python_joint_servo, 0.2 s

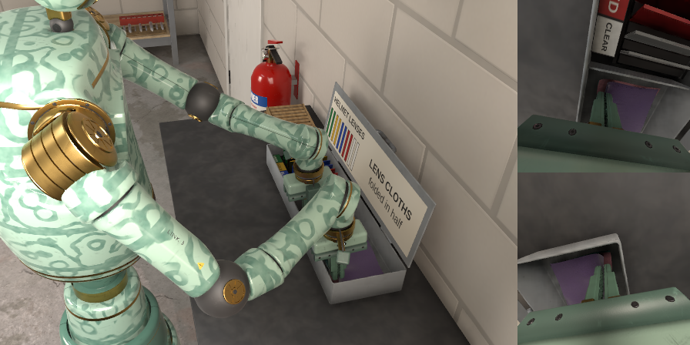R joints 39 19 -37 83 72 -119 -17, 507 -189 35, 9 -1 -100, -100 1 -9, 5. L joints 55 0 -62 61 74 -106 -6, 510 4 33, 8 -1 -100, 100 0 8, 2. Torso joints 414. Base. Camera 154 -893 861, 20 78 -59, 97 -24 0
right.servo_j([0.677, 0.335, -0.654, 1.441, 1.254, -2.075, -0.297])
right.gripper.move(0.005)
left.servo_j([0.955, 0.004, -1.086, 1.072, 1.286, -1.850, -0.099])
left.gripper.move(0.002)
torso.move(0.414)
base.move(0.000, 0.000, 0.000)

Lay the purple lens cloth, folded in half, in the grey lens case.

right.servo_j([0.677, 0.334, -0.655, 1.438, 1.253, -2.073, -0.299])
right.gripper.move(0.013)
left.servo_j([0.959, -0.003, -1.090, 1.063, 1.283, -1.851, -0.105])
left.gripper.move(0.013)
